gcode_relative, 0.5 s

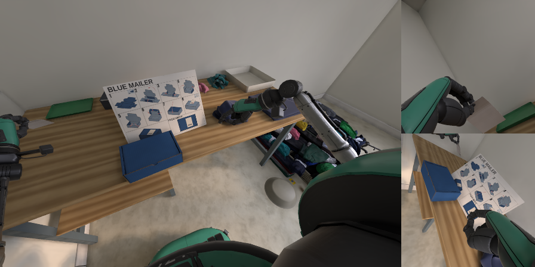R 436 -311 951, 6 6 -100, 70 71 8, 0, tips 33 78 94, 29 109 121, 5 40 64, -10 38 59, -22 38 55. L 682 456 964, 87 19 -46, -45 -9 -89, 0, tips 15 -45 122, 24 -53 125, 6 -53 125, -10 -43 56, -22 -42 51. Base. Head -20 42. Camera 116 -29 1328, 63 -25 -74, -34 -94 3

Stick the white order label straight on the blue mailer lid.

T2 G91 G1 X-0.3 Y-0.5 Z0.4 A0.0 B-0.2 C-0.1 S0.0
T2 M100 (thumb) -0.3 1.1 1.3
M100 (base) -40.7 -27.5 6.2
